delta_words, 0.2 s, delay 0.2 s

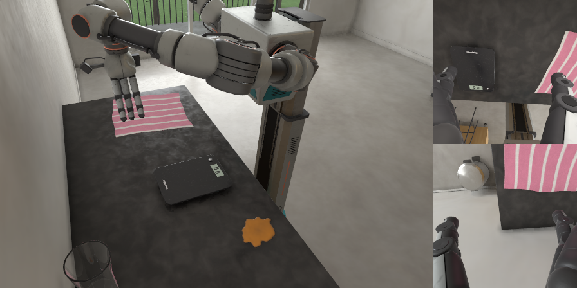R -423 418 1245, 0 100 0, 40 0 -92, 126, tips 0 -76 145, 23 102 130, 0 74 147, -23 102 130. L -245 437 767, 0 100 0, -40 0 92, 126, tips 0 76 145, 23 -100 131, 0 -74 147, -23 -101 131. Base. Camera 699, 2 60 80, 100 -3 0

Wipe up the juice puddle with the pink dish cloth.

R right 11 down 15 away 6 ccw 8 close 22t500514500i500501499m500485500r500501499 L right 2 down 13 away 26 ccw 8 close 22t500486500i500499498m500515500r500498498 B500500500
